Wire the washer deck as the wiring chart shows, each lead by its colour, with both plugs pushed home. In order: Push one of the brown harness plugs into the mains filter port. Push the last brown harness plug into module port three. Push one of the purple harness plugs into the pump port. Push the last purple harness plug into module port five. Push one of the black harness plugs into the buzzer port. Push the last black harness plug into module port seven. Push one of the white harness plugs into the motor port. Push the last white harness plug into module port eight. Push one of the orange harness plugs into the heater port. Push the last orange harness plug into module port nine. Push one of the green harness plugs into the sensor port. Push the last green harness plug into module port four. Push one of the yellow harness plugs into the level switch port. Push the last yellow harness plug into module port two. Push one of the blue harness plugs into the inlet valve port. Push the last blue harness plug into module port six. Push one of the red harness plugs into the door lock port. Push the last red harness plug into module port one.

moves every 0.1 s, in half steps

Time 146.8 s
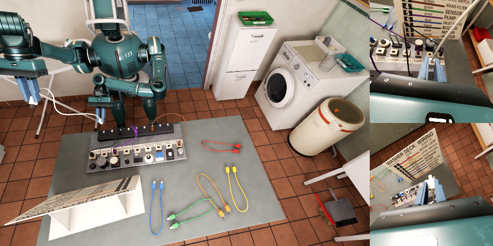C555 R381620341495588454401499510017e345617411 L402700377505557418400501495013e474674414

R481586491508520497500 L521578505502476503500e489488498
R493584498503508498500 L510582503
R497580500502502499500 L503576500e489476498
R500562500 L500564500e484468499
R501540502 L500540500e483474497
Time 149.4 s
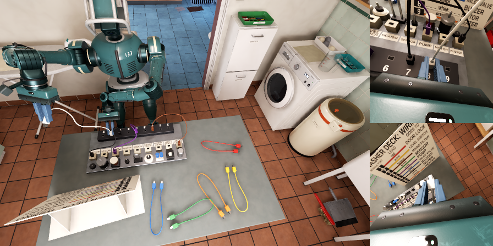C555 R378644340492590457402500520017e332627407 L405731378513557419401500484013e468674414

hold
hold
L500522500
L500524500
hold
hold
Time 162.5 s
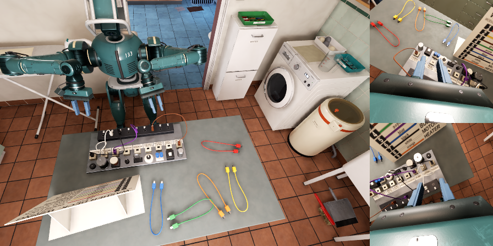C555 R389676371497591458400500507040e318638409 L477676379531571437410500456028e527641449

B497509490
B496512487
B495515485
B495517482
B495519479
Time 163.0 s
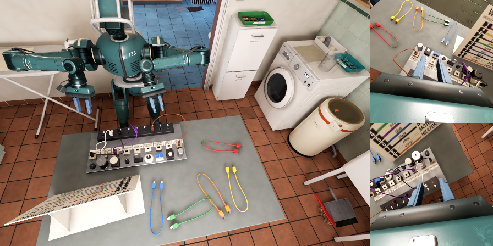C555 R390676376495591458401500512040e321638417 L478676380528571436408500460028e531641446

B494522477
B493525475
B492527473
B492529470
B492530468
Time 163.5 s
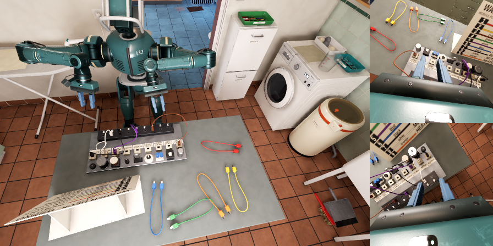C555 R391676385491591458402500521040e326638432 L479676380521571433405500469028e539641441

B491532466
B490534464
B490535463
B490536462
B490538461
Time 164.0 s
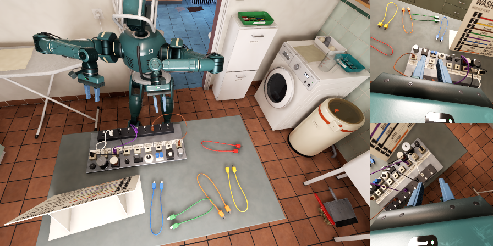C555 R394676396486591460406500534040e336638452 L481676379512571431402500483028e548641432

B490539460
B489540459
B489540458
B489540458
B489541458
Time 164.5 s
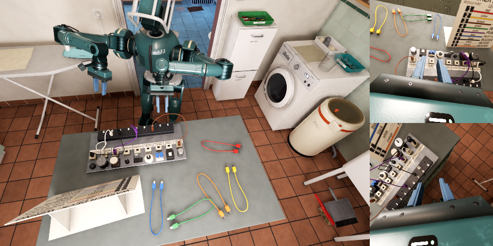C555 R399676409480591463413500549040e351638473 L483675379501571430400500498028e557641420

B489541458
B489541457
B489540458
B489539459
B490539460
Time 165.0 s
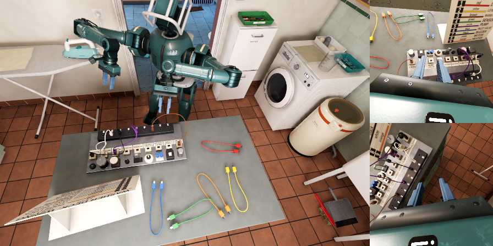C555 R407676421474591466421500562040e370638492 L484676378490571431401500514028e565641407

B490538460
B490537462
B490535463
B491534465
B491532466
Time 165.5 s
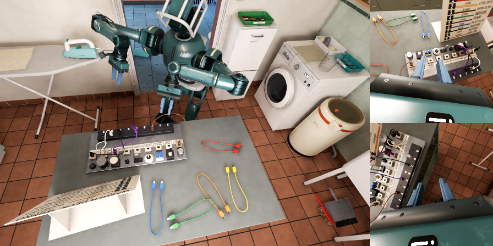C555 R416676431469591470431500572040e388638506 L486675377481571433404500528028e569641394

B492530468
B492528470
B492527472
B493525475
B494522477
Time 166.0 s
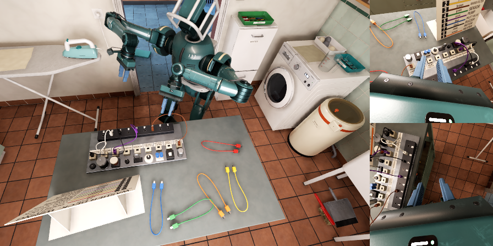C555 R422676437467591474439500579040e404638515 L487676376474571435407500537028e572641384

B494519479
B495517482
B496515485
B496512488
B497509490
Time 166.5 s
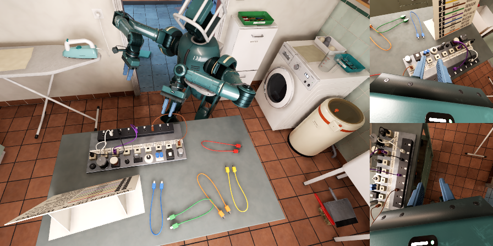C555 R427676440465591476444500583040e414638520 L487676375469571437410500544028e573641378

B498507493
B499504496
hold
hold
L515506487499496498512
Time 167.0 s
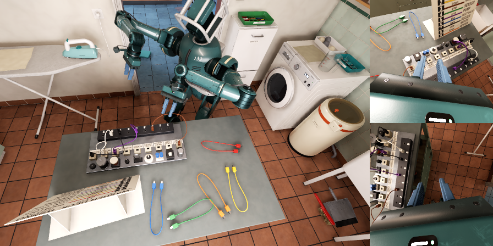C555 R428676441464591477446500584040e416638521 L488676375468571438411500545028e573641377

L535514470499490496500
L560522446500484493500
L578530430500480493500
L586536422500478493500
L587536419499476496500e571530505
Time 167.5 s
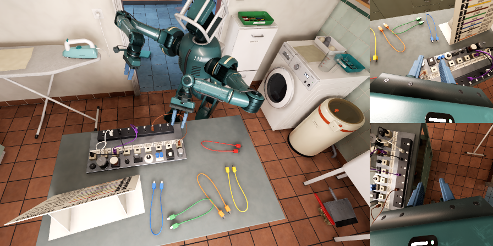C555 R428676441465591477446500584040e416638521 L501681363480572434406505534040e586648376

L585540416499478498500e570530511
L579542415501480502500
L576546414501480504500
L573548417499482506500
L571552418498484507500
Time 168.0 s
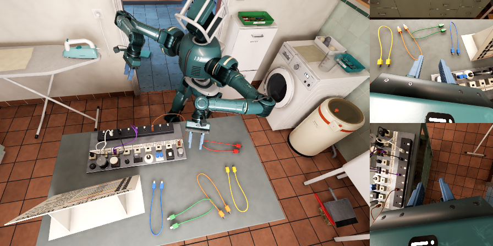C555 R428676441465591477446500584040e416638521 L525694337493573431401503513040e604658379

L570554419496484508500
L568558420493484508500
L569562422492486506500
L569564425491486504500
L568566428490486503500e511512509
